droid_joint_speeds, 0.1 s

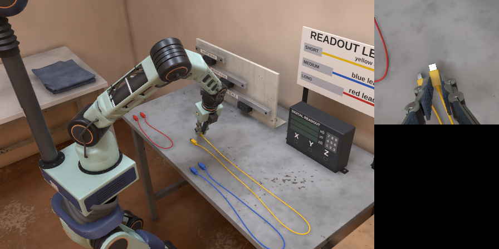R joints 62 49 52 113 -20 36 -77, 476 -51 59, 11 41 -91, 96 -29 -2, 16. Torso joints 344. Base. Camera -382 -889 919, 56 60 -56, 69 -72 -8

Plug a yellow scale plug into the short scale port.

[-0.13, -0.46, 0.08, 0.03, 0.38, 0.08, 0.63, 1.00, 0.000, 0.000, 0.000, 0.00]
